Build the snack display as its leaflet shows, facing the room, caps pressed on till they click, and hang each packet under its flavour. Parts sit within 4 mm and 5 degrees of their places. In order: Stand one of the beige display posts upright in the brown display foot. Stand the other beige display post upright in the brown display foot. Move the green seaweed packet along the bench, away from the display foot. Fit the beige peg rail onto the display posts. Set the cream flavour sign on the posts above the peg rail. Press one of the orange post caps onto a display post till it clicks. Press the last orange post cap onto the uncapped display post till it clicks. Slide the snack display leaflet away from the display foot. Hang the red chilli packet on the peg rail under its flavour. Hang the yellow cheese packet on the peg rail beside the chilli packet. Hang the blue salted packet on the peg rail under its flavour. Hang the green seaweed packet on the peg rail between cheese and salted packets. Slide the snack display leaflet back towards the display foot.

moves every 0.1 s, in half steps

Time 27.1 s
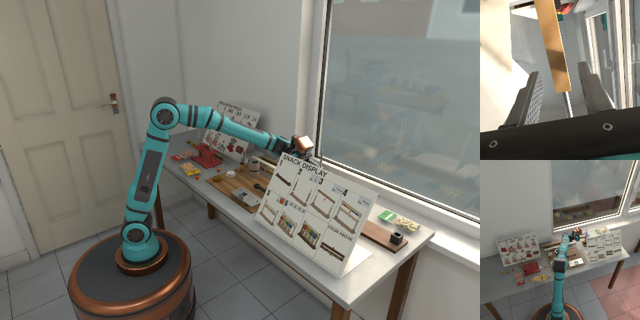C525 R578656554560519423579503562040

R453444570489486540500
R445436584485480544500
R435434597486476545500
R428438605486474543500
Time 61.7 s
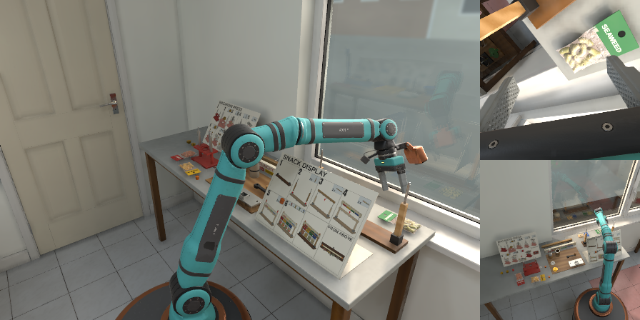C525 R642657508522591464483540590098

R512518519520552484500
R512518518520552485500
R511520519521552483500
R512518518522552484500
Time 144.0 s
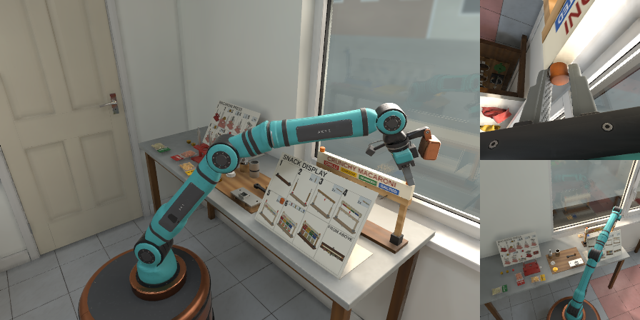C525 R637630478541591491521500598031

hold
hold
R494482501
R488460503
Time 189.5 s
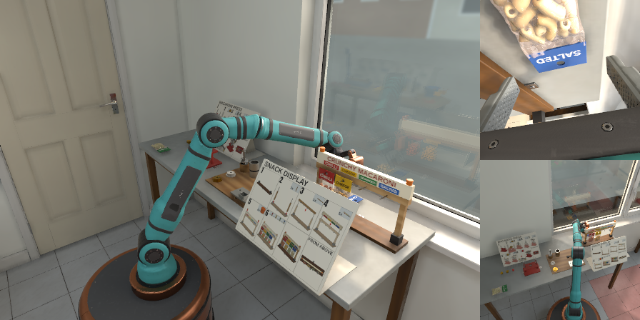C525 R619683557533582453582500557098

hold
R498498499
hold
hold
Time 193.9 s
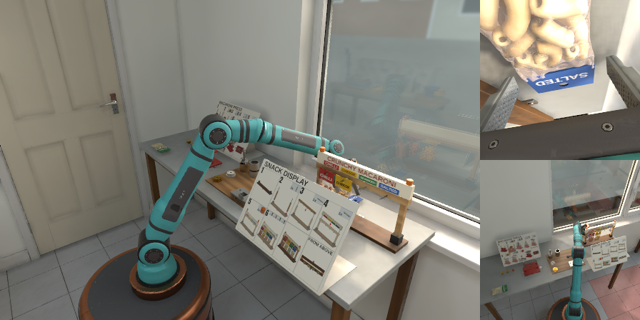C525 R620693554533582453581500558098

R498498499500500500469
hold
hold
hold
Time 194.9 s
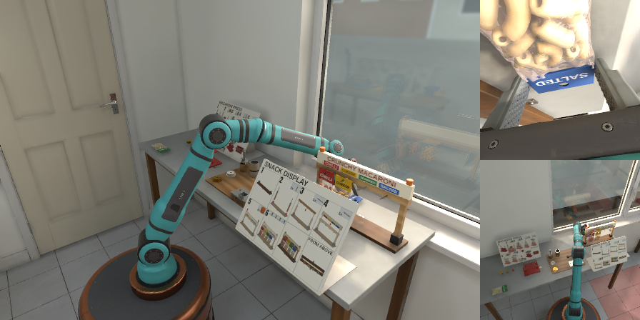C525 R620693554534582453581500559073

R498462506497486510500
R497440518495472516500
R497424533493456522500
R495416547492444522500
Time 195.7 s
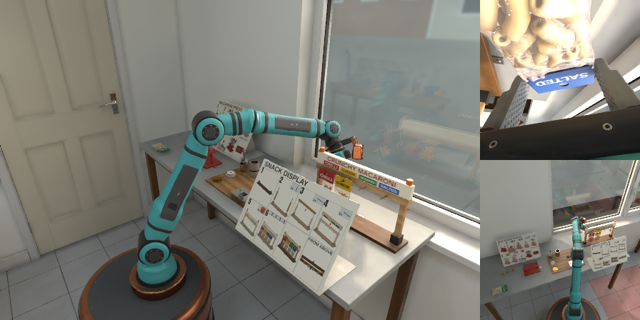C525 R619671567539585466539518590073

R482434554491430509500
R476442551491430510500
R475448548490430509500
R471454543489430510500
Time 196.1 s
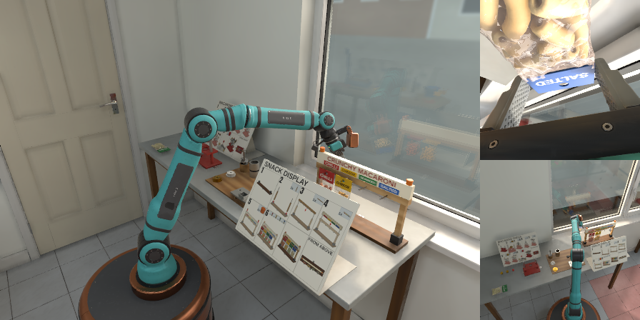C525 R615662575546586478501525597073

R470462540489432511500
R467468537488432512500
R467474536488432514500
R465480535486432515500
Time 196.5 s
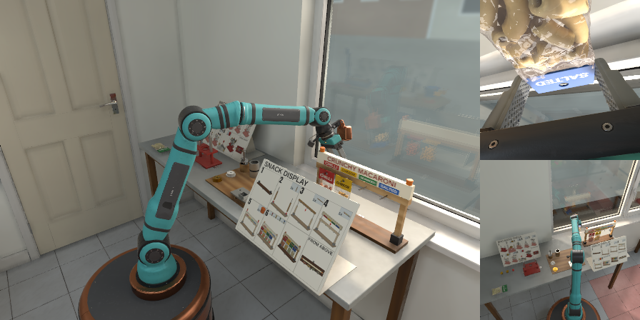C525 R611658581546588489464530588073

R464484532488432517500
R462488529488432516500
R460494527490432517500
R458498526488432519500
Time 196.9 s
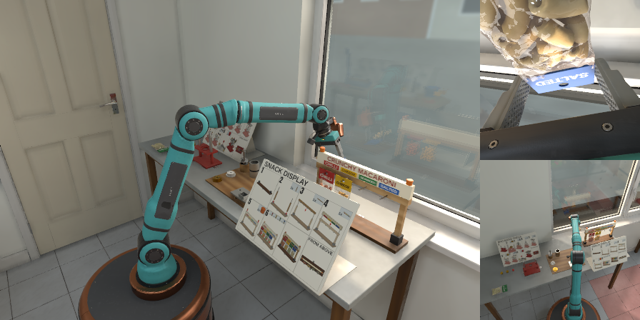C525 R605656585540592499432531566073

R457500526489432520500
R456504523490432522500
R456506521492434523500
R455510521493434525500
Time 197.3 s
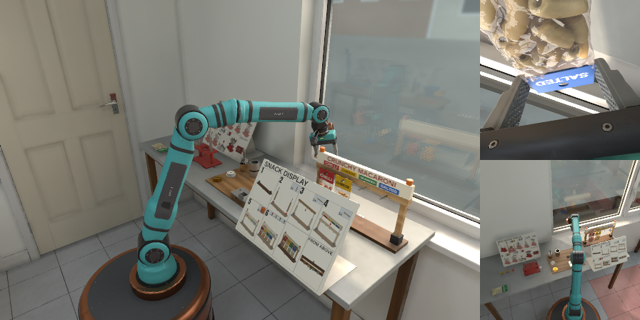C525 R598657589529596506410525535073

R454514520495434524500
R452518520498434526500
R451520520498434527500
R452522519502434528500
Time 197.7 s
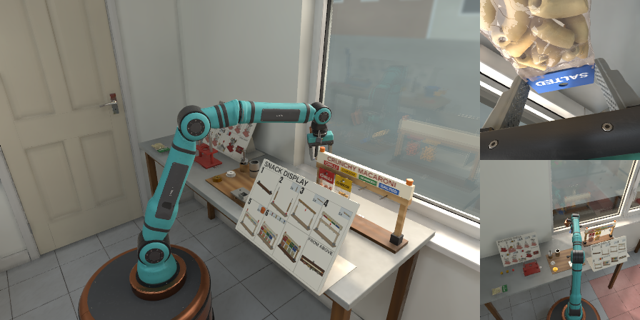C525 R591661592512599512401512500073

R451524520503434530500
R451526520507434530500
R451528519508436529500
R451530517511436531500
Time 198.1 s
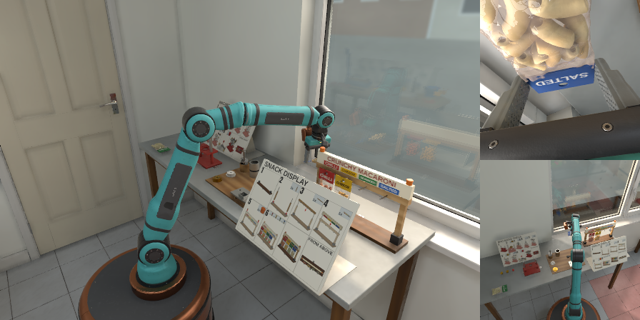C525 R584665596492598516406498465073

R450532517513438532500
R451536518517438531500
R451540519520438531500
R454542520523440530500
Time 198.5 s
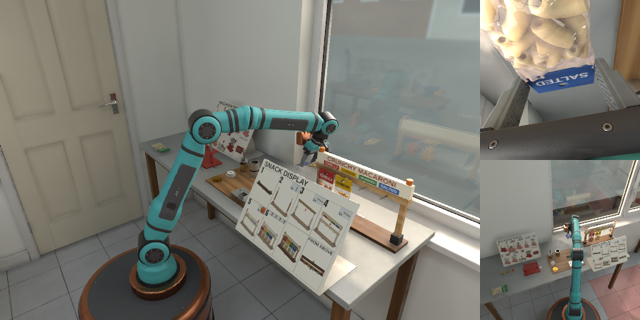C525 R576671599470594518425488435073

R455544518526440528500
R459548517529442525500
R465550515533446522500
R474544512531454515500
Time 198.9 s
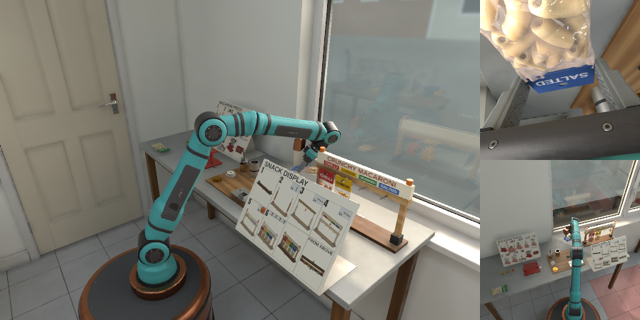C525 R570679601452586520451493413073

R484536508527466509500
R489522506516478505500
hold
hold
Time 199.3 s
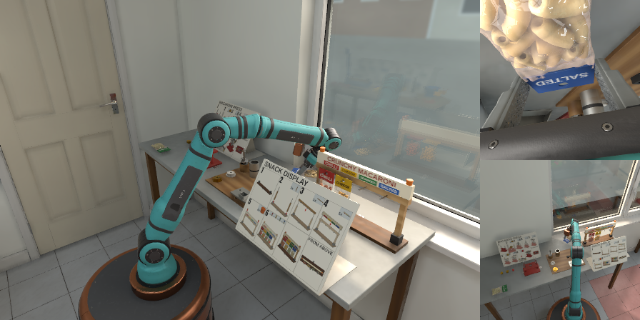C525 R569683602447582521462499408073

hold
hold
R496518500
R492536501
R490552502
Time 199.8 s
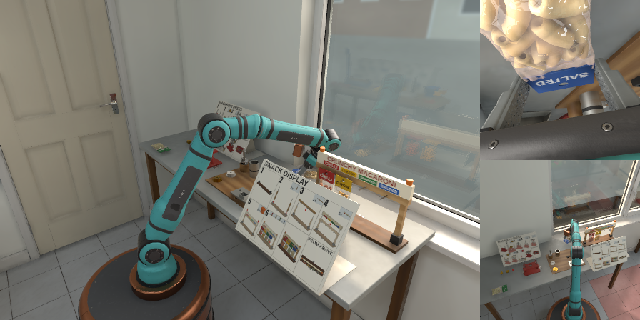C525 R568685602447582521462499407073

R491554504
R498540501
R507522497
hold
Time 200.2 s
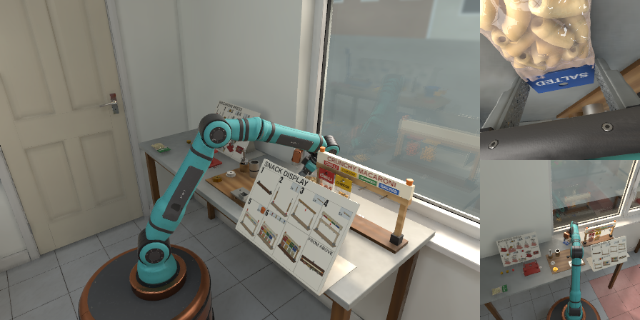C525 R568692603447582521462499407073

hold
hold
hold
R499498498502500499525
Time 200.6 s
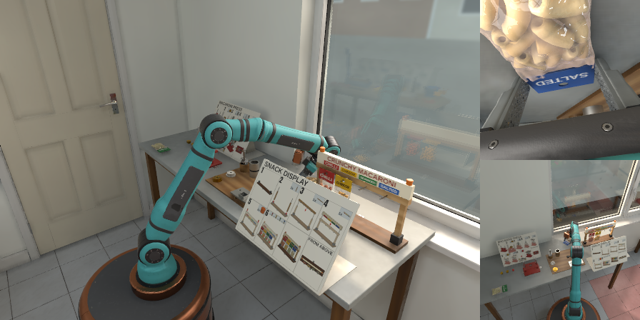C525 R569693602447582521462499407075

hold
hold
hold
R502484499
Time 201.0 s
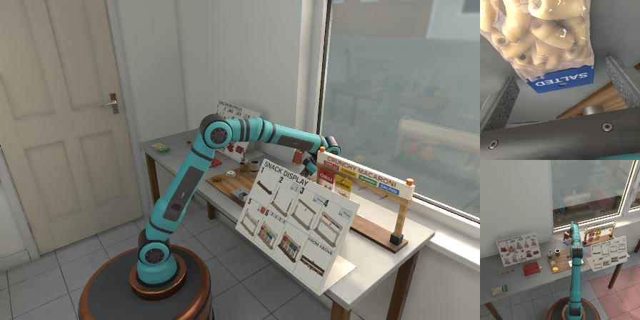C525 R569693602447582522462500407098

R509462496
R513442495496504500500
R514434492490510497500
R512440493482520494500
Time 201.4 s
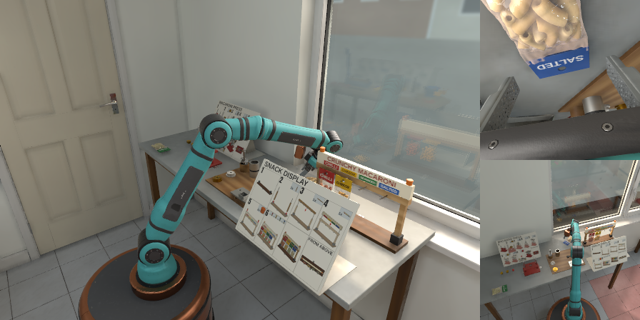C525 R571685601448583521459498409098

R508450494475530487500
R505462496469538481500
R502470499469544475500
R502474499473548470500
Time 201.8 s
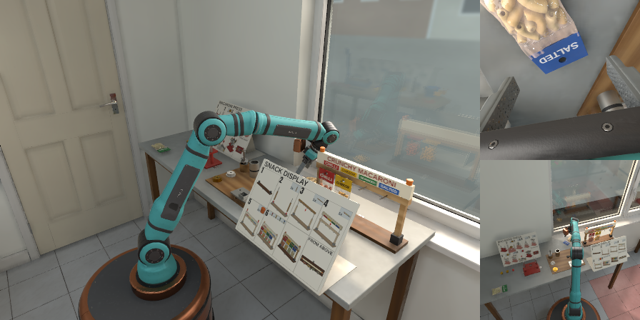C525 R572679601461590517441489420098

R502478499476550468500
R502478499480550465500
R501480501483552464500
R501480501487552464500
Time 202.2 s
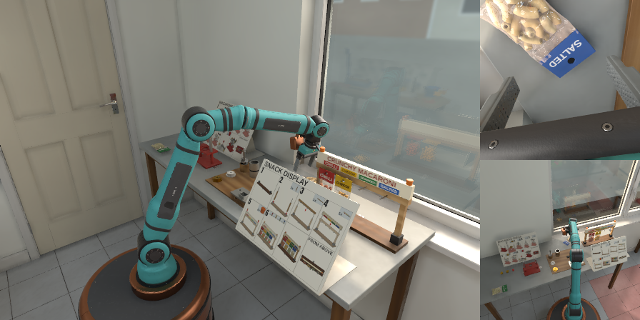C525 R573676601482597514420494441098

R500482503492552463500
R502482501494552462500
R501482503496552463500
R501482503500554464500
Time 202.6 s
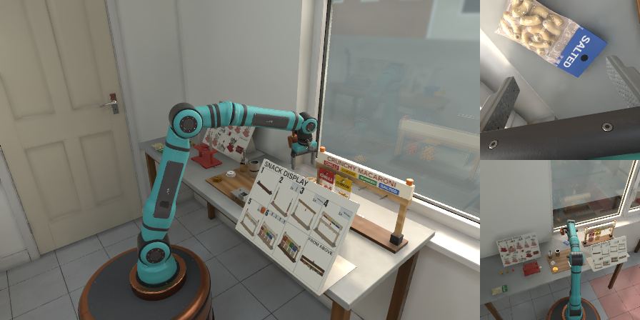C525 R573674601505599512406509466098

R499484504503554465500
R499484504505554464500
R497484503508554465500
R497484504510554465500
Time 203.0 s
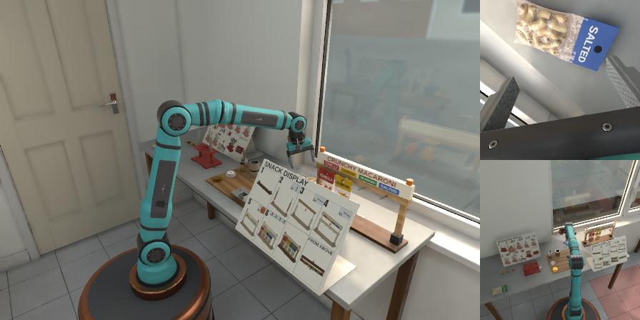C525 R573672602527596509404527496098

R496484504513554467500
R496486504514554468500
R496486504518554471500
R494486503520554470500
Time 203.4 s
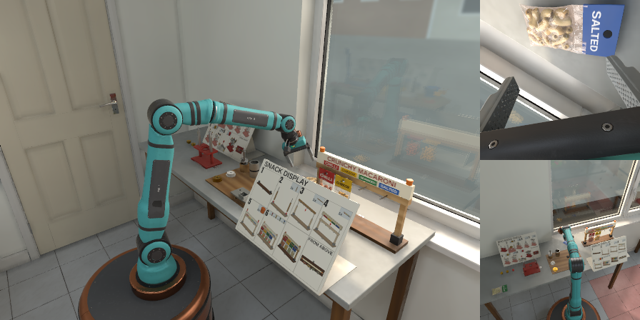C525 R573670603545589506413542526098

R493486504522554472500
R492486503522554473500
R491488504523554474500
R490488503525554476500
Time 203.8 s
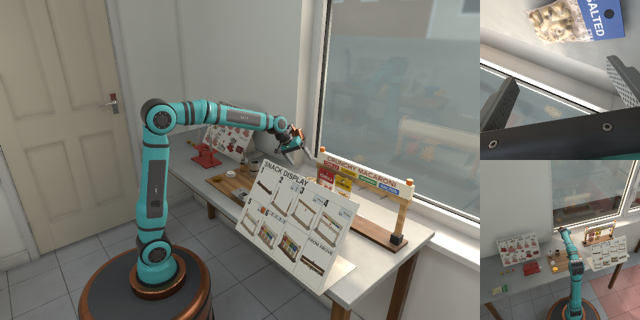C525 R572668603558581500432549555098

R488488504525554477500
R487490504527554479500
R487490502526556480500
R486492502528556483500
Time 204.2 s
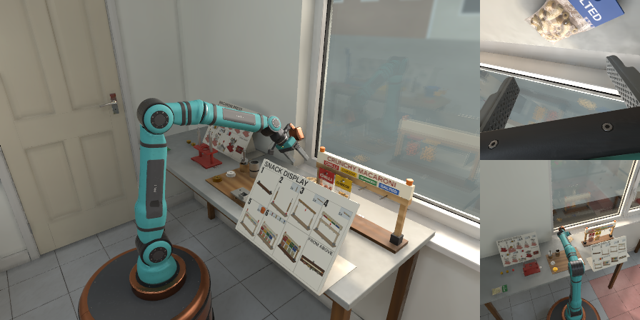C525 R570667604566575493458545579098

R485492502528556484500
R484496501529556485500
R480496501528556487500
R480500499528558489500
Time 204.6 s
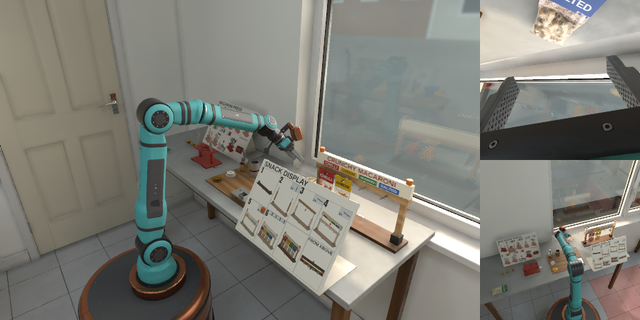C525 R568667604568571483488533593098

R480502498526558490500
R480506498527558492500
R480510496530556492500
R482516495533552489500
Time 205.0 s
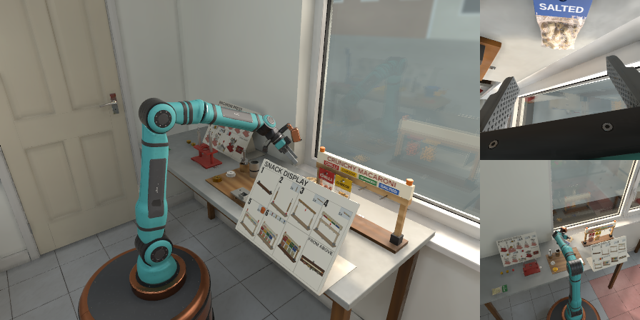C525 R565668604564572474519518596098

R485522496536546484500
R497536495531536483500
R514558490
R523570487511510494500
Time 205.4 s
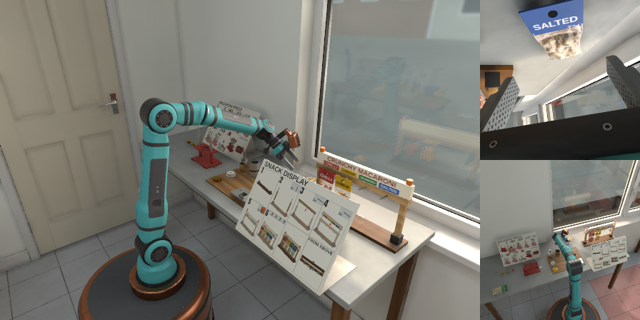C525 R565675603565571473538501593098

R525568488
R517550489
hold
R502510495
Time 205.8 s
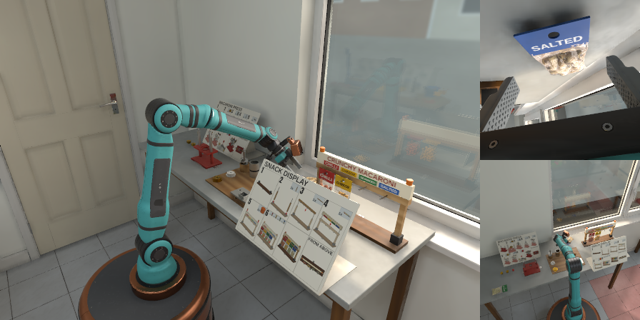C525 R568683602565571473538500592098

hold
hold
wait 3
R504510500
R511524500
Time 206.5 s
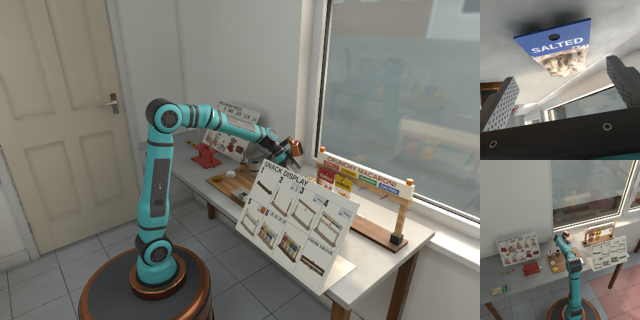C525 R568684602565571473538500592098

R516536498
R517540495
R514536492
R510532494
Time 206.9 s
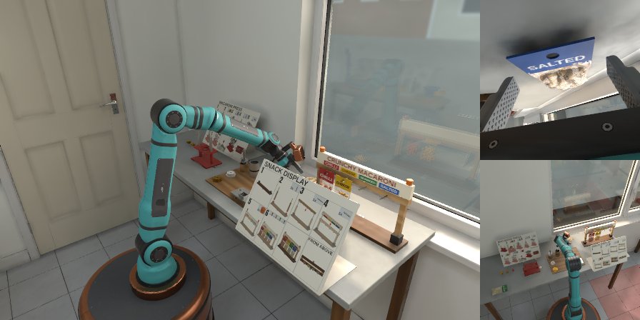C525 R571690601565571473538500592098

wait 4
R499498498
hold
hold
R501498497
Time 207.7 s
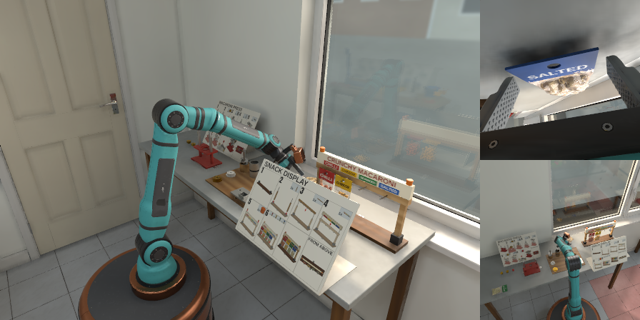C525 R572692601565571473538500592098

hold
hold
R499498498
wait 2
R499498498500500500469
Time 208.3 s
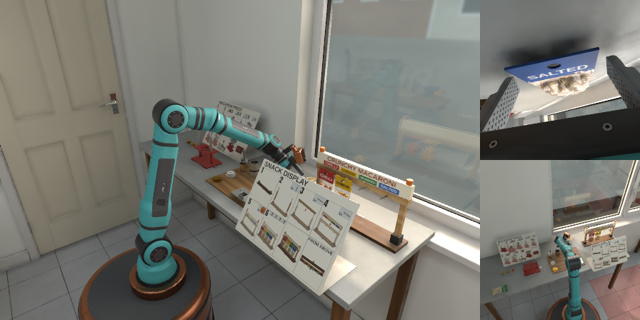C525 R572693601565571473538500592098

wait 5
R497498499500500500493
hold
hold
hold
R497486497502502499500
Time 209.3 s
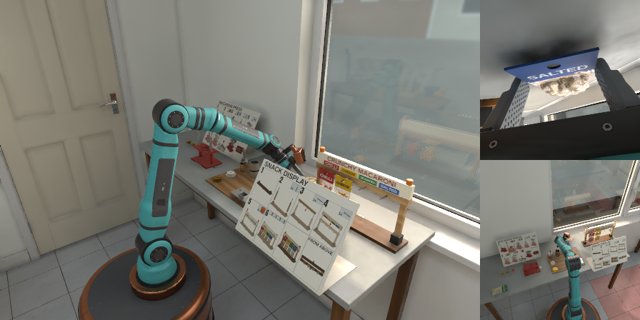C525 R572693601565571473538500592073

R494464496504506498500
R485444485508514499500
R468432470514526496500
R452430451518536496500
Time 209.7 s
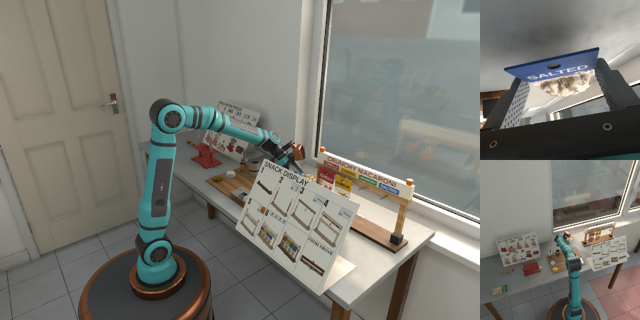C525 R570686599564571472544497590073

R440432436522542494500
R436434421524544494500
R437436412525544494500
R444434405525544494500
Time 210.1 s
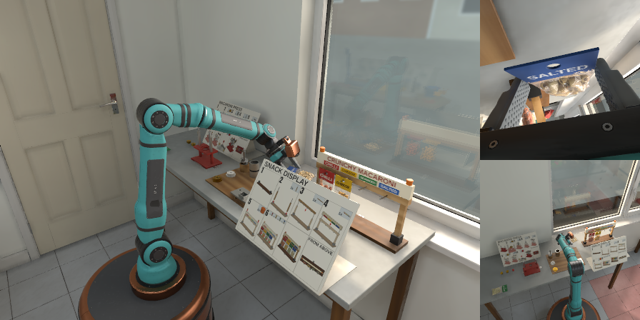C525 R561676588559573467563484576073

R450430401525542493500
R456428396526542492500
R463424393527542492500
R472422390526544493500
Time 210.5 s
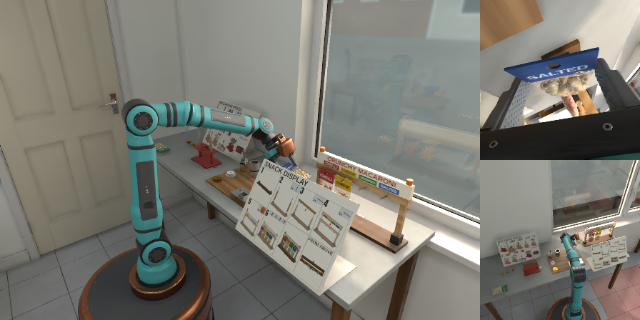C525 R553665572554576464577471557073

R480420389528544493500
R489418386528542494500
R498416383526542494500
R508418381526542496500
